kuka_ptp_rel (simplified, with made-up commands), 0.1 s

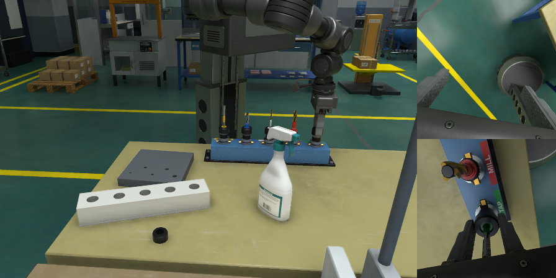R joints 88 6 -110 105 -71 -7 144, 431 -52 115, 0 0 -100, -69 72 0, 34. L joints -6 133 7 113 -69 38 125, 375 510 440, 0 0 -100, 0 -100 0, 110. Torso joints 748. Base. Camera 991 -936 503, -72 56 -39, 61 79 0

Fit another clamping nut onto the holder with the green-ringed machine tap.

R: PTP_REL {A1 0.21, A2 -0.11, A3 -0.30, A4 0.04, A5 0.29, A6 0.12, A7 5.29}
R: GRIP(24.3)
L: PTP_REL {A1 0.04, A2 -0.03, A3 -0.05, A4 -0.01, A5 -0.02, A6 -0.01, A7 -0.05}
